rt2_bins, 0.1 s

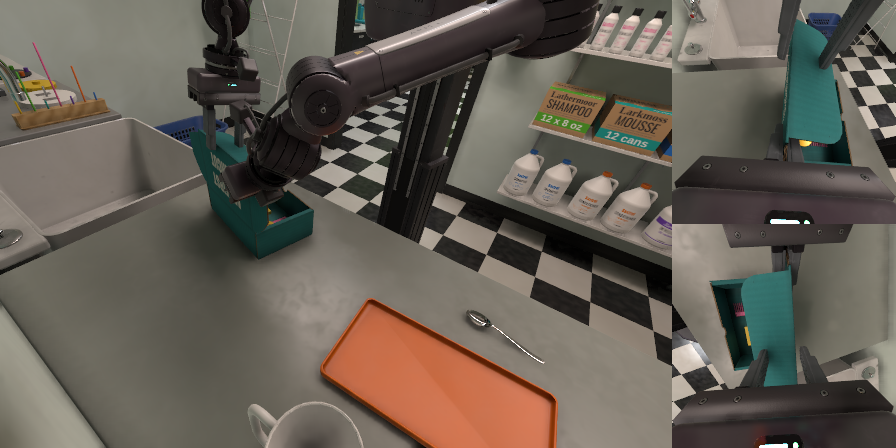R 576 -15 210, 13 -1 -99, 99 -1 13, 44. L 593 71 149, -2 -71 -71, -100 1 2, 3. Base. Camera 817 527 475, -57 -54 -62, -74 67 9

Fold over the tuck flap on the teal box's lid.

0 129 123 142 135 131 128 152 128 128 128 128 128 128 255 128 128 128
